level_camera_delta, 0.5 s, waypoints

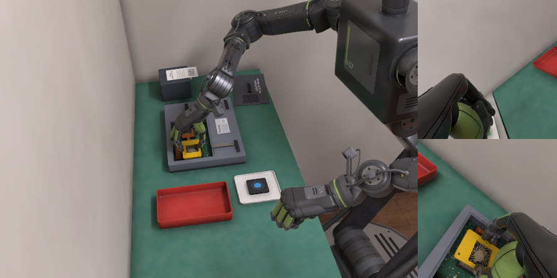R -131 929 1224, -1 100 0, -99 -1 -11, 42, tips 15 18 124, 24 74 125, 6 76 125, -10 40 64, -21 39 58. L 95 792 744, -42 91 2, 91 42 -2, 0, tips 22 -44 81, 17 -48 125, 6 -44 74, -10 -40 66, -22 -39 60. Base. Camera 1769, -5 60 80, 100 8 0

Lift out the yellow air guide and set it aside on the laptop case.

R499496500500500500482t501509499i499496500m500494499r500500495l501500496 L500500500t500499500i500500500m500500500r500500500l500500500 B500500500
